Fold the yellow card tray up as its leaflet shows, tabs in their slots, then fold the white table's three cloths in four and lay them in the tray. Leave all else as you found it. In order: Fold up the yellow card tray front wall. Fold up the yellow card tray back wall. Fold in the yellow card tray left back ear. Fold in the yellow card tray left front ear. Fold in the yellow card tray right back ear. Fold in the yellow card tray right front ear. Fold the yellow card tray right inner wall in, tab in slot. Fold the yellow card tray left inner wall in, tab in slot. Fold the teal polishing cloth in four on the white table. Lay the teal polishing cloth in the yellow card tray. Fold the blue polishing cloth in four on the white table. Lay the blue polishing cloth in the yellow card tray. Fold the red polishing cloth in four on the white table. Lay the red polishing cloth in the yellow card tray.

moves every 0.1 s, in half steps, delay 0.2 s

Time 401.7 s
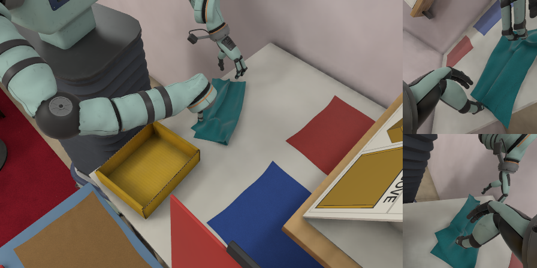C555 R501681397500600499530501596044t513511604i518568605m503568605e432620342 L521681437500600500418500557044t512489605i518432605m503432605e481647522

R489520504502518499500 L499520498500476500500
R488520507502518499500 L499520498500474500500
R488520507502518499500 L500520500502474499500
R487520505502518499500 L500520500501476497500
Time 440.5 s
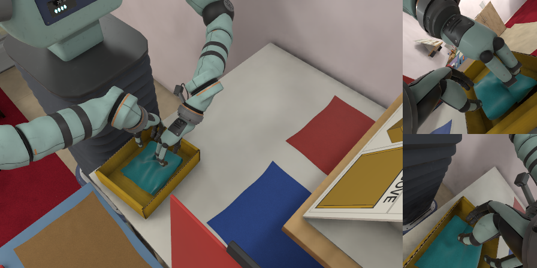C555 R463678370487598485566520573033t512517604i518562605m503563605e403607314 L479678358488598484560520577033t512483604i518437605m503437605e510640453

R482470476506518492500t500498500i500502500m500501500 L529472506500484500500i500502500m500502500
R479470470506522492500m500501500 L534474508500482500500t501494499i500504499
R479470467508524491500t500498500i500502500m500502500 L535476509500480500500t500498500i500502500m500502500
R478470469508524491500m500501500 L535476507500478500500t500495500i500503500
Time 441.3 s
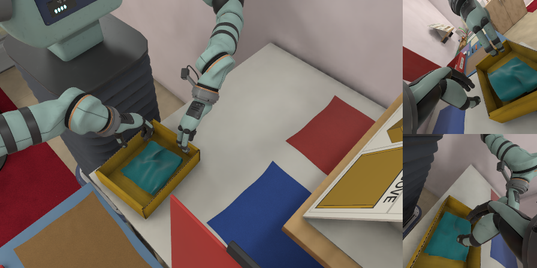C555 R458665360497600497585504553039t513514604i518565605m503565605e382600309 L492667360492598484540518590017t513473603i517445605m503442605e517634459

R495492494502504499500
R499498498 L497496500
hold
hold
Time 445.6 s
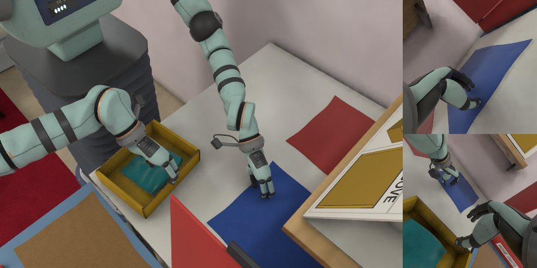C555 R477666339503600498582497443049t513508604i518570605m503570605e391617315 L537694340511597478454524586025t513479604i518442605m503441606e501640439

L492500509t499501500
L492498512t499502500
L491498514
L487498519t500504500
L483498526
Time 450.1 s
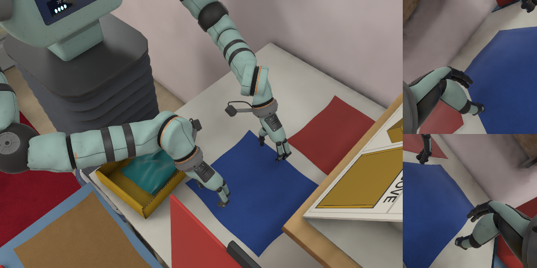C555 R507681331502600499577498437049t513508604i518570605m503570605e416622327 L546686365502600496436504577049t512492605i518430606m503430606e506644455

R518522487500504500500 L514514488501494502500
R518522490500504500500 L514512488501496502500
R516522488500504500500 L506506495
R515520490500504500500 L500498500500498500500
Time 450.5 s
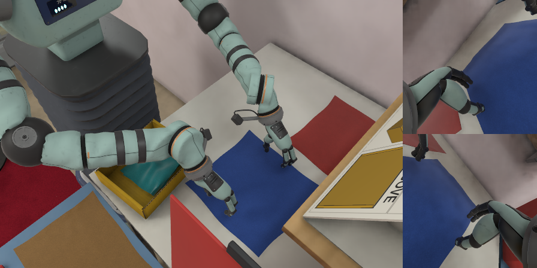C555 R511687329501600499575499434049t513508604i518570605m503570605e421624331 L550690363501600498432502574049t512492605i518430606m503430606e506641450

R509510495
hold
hold
hold
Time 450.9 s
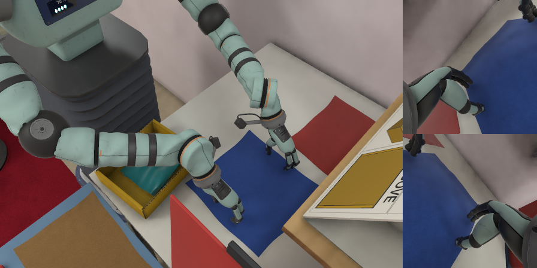C555 R515691327500600500574499432049t513508604i518570605m503570605e425625336 L552691362500600499431501573049t512492605i518430606m503430606e506641448

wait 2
R496500501499500498500 L496498501
R496502501 L496502501
R496504501 L496504501
R496504501499500498500 L497504500
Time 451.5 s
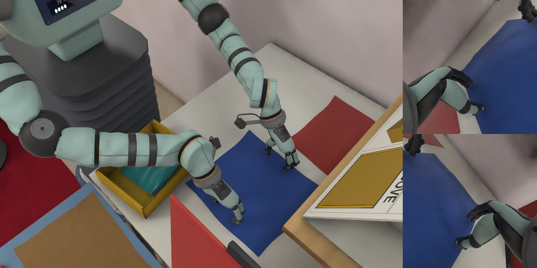C555 R515692327501600499573499432049t513508604i518570605m503570605e425625336 L552691362501600499431501573049t512492605i518430606m503430606e506641448

R496504501 L497504500
R496504501499500498500 L496502501
R496504501 L496502501
R496504501 L496504501
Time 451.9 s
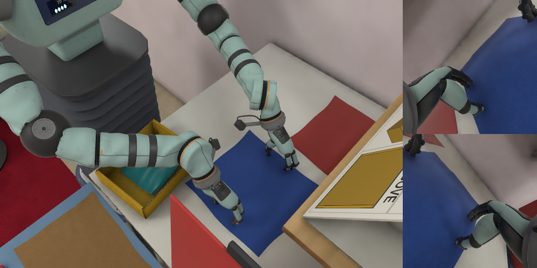C555 R515693327502600498573498432049t513508604i518570605m503570605e425626337 L552693362500600499431501573049t512492605i518430606m503430606e506641448

R494504500 L496504501
R494502500 L497502500
R497500500
hold
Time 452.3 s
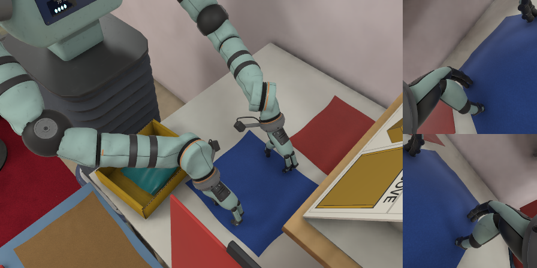C555 R515695327502600498573497432049t513508604i518570605m503570605e425626338 L551695362500600499431501573049t512492605i518430606m503430606e505641447

hold
L496500501499500498500
Lm501499500
Lm501499499
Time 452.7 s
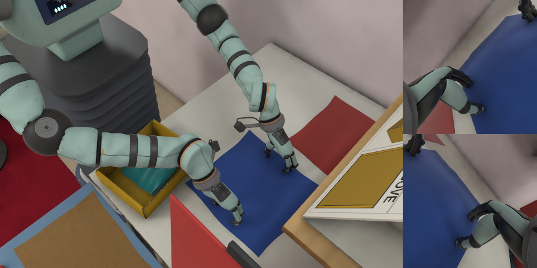C555 R515695327502600498574497432049t512508604i518570605m503570605e426626338 L552695362501600499431501573049t512492605i518430606m503430606e505641447

L497502500t501500500
hold
hold
Rt500502500i500498500m500498500 L496500501499500498500t501497500i500502500m499502501
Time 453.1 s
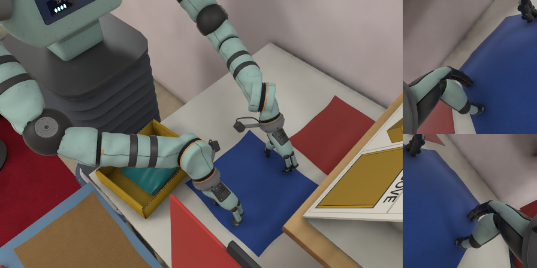C555 R515695327502600498573497432049t512508604i518570605m503570605e426626338 L551695362501600498431502573050t512492604i518430606m504429605e505641447

Rt501508500i500495500 Lt501494500i500503500
Rt500502500i500498500 Lt502481498i499511499m500506500
Rt501508500i500495500m500497500 Lt501495500i500502500m500502500
Rt501515498i499491499m500494499 Lt501487498i500509499m500507499
Rt502524495i499485498m500491498 Lt501484496i500512497m500509498
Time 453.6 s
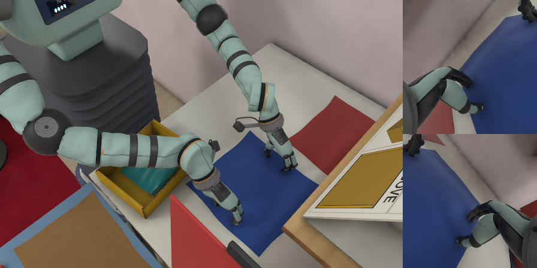C555 R515695327502600498574497432044t513511604i518567605m503569605e426626338 L551695362501600498432503573041t513487604i518434606m503432605e505641448

Rt500501500i500499500m500499500 Lt501487498i500510498m500508499
Rt499490502i500506501m500501501 Lt500496500i500502500m500503500
Lt499509502i500494502m500498501
Rt499489502i500504501 Lt499515503i500490502m500495501
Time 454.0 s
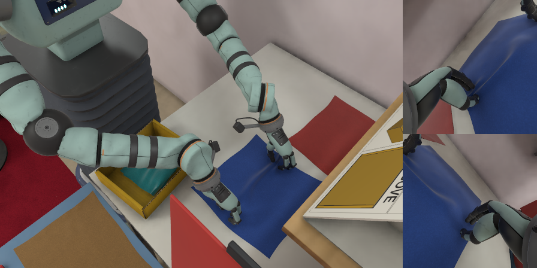C555 R515695326502600498573497432019t514527602i517556604m503562604e426627338 L551695362501600498432503573014t514470602i518446603m504440604e505641448

Rt499492500 L498498501t499514502
Rt500493500 Lt499513501i500494500
Lt499511501i500498500
hold
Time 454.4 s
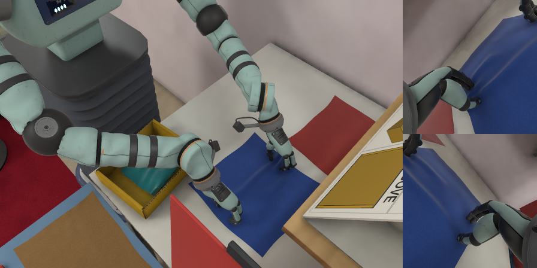C555 R515695327502600498573497432036t513515605i517564606m503564605e426626338 L551695362502600497432503573030t513480604i518438605m503437605e505641448

Rt500501500i500498500m500498500 Lt500502500i500502500m500502500
Rt501512498i500491498m500496499 Lt501490499i500505499
Rt502526494i500483496m500492498 Lt502479496i500512498m500506499
Rt503534488i500479493m500489496 Lt500497500i500502500m500501500
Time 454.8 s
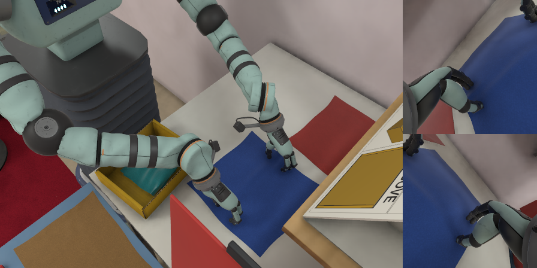C555 R515695326502600498573497432039t513512604i517564606m503564605e426626338 L552695362501600497431503573038t513487605i518436605m503436605e505641448

Rt502521493i500487496m500492498 Lt500491498i500507499m500505499
Rt498482505i500513504m500505502 Lt501489497i500510498m500507499
Rt498479507i500514504m500507503 Lt500491498i500508498m500506499
R496496501 L496498501t500498500i500502500m500502500
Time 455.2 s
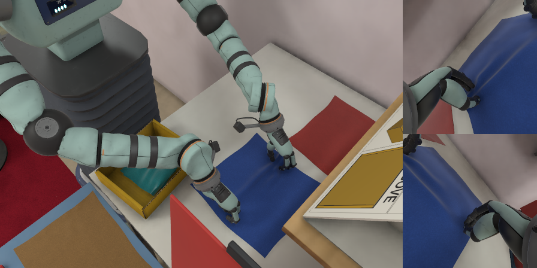C555 R515695326502600498573497432000t514540597i518546601m503553602e426627338 L552695362501600498431503573021t513475603i518443605m503440604e505641448

Rt500491502i500505501 Lt499509503i500493502m500496501
Rt500494501 Lt499514503i500490502m500494501
Rt500494501 Lt499513503i500491502m500494502
Lt499512502i500493501
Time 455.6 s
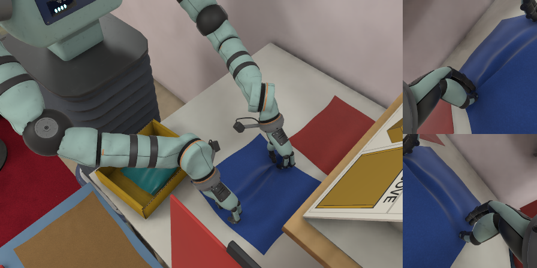C555 R515695327502600498573497432026t512521604i518560605m503560605e426627338 L551695362502600497431503573010t514469602i518449604m504445604e505641448

Lt500510501i500498500
Lt500509501
Rt500501500i500497500m500498500 Lt500506501i500503500m500502500
Rt501509499i500494499 Lt500495499i500504499m500503499
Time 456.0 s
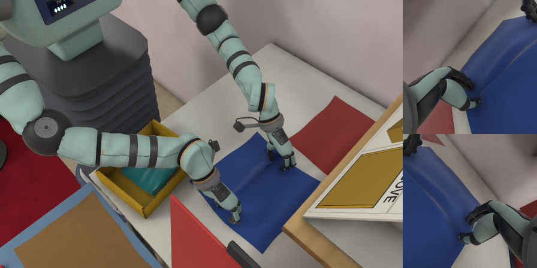C555 R515695326502600498573497432029t512518605i518561606m503560605e426626338 L551695362501600497431503573027t513480604i518439605m503440606e505641448

Rt502517496i500489497m500495499 Lt501483496i500509498m500506498
Rt502521494i500487496m500494498 Lt502474492i499514496m500507497
Rt501517494i499490497m500494498 Lt502480494i499511497m500506498
Rt500508497 Lt503479490i500514494m500508497
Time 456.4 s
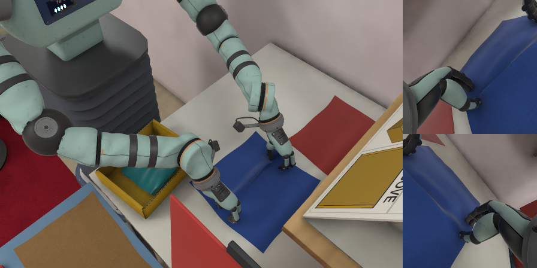C555 R515695327502600498573497432018t513525604i518554605m503557605e426627338 L551695362501600498431503573020t513477603i518444604m504443605e505641448

Rt500500501i500500501m500498501 Lt502488495i500509497m500505499
Rt500495502i500502501m500500501 Lt501494499i500505499m500502501
Rt500494503i500502501 Lt500499500i499503500m500501501
Rt499487504i500508502m500503501 Lt499501501i500502500
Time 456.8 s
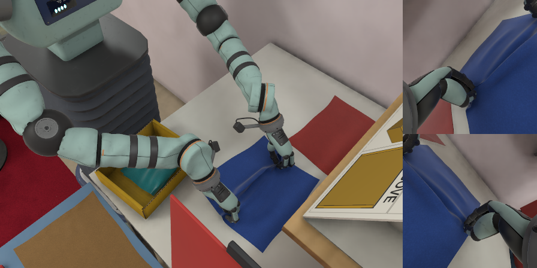C555 R515695326502600498573497432000t514538600i517547603m503552603e426627338 L551695362501600497431503573000t514463600i518451603m503449603e505641448

Rt499488503m500504501 Lt499503501i500501500
Lt499504502i500500501m500500501
Rt499492501 Lt499505502i500499501m500499501
Rt500493501
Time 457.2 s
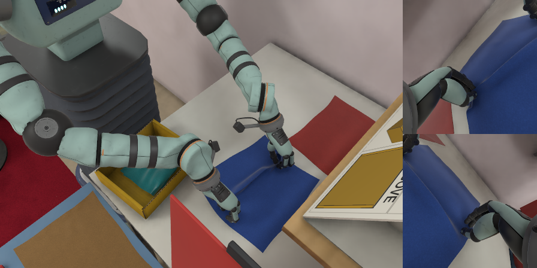C555 R515695326502600498573497432013t513528604i517554605m503554605e426627338 L551695362502600497431503573001t514464601i518451604m503450604e505641448

Rt500494501
R496496501t500494501i500501500m500501500 Lt500502501i500498501
R496490501 Lt500503501
R494484500t500496500i500502500m500501500
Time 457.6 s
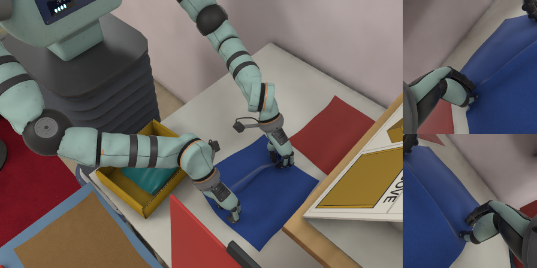C555 R515695327502600498573497432021t513523604i517556605m503556605e426626338 L551695362502600497431503573005t513468603i517451604m503450604e505641448

R497480500t500501500
R497480503t500500499i500503500m500503500
R495486504500502500500
R497494503500504500500t500498500i500504500m500504500
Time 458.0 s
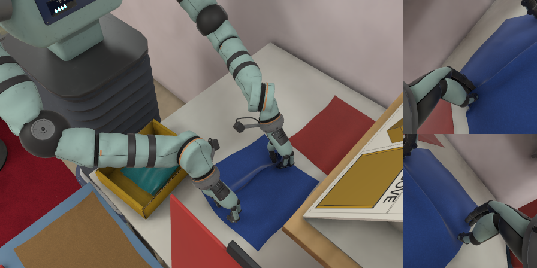C555 R515692326502600498573497432027t512518605i517557605m503557605e425626337 L551695362502600497432503573006t513469603i517450605m503449605e505641448

R498496504m500503500
R497496505501502502500t500496500i500504500m500504500
R495496507501504502500i500504500m500504500e512494505
R497496505t500497500
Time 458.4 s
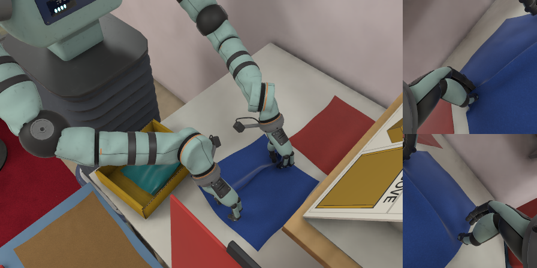C555 R515691327502600498572497431031t512517605i517561605m503561605e425626337 L551695362502600497432503573006t513469603i517450605m503449605e505641448

R497494505500504500500t500496500i500504500m500504500
R497494505
R497496505503502500500t500495500i500504500m500504500 Lt500502501
R497496505503504500500t500497500 Li500498500
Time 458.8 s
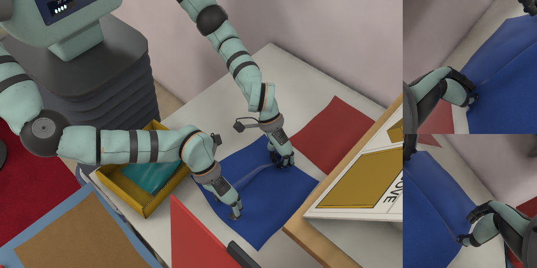C555 R515691328501600498570498429039t512514604i517565605m503566605e426625337 L551695362502600497432503573006t513469603i517450605m503449605e505642448

R497496505500504500500t500495500i500505500m500504500
R497496505t500497500i500503500
R497496505500502500500t500495500i500505500m500505500
R497496505501504502500
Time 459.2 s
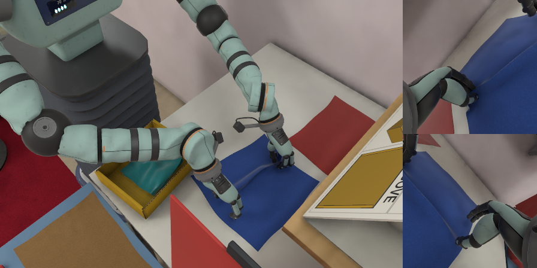C555 R515690329501600499568499427048t512509604i517570605m503570605e426625337 L551695362502600497431503573007t513469604i517449605m503449605e505642448

R497496503
hold
hold
R497502500
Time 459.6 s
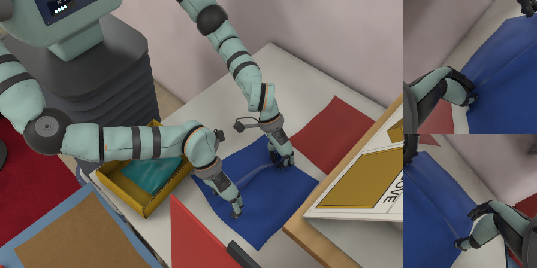C555 R515690330500600500567500426057t512505604i517574605m503574605e427625338 L551695362501600497431503573007t513469604i517448605m503449605e505642448

R497506500
R496508501
R496508501
R497508500
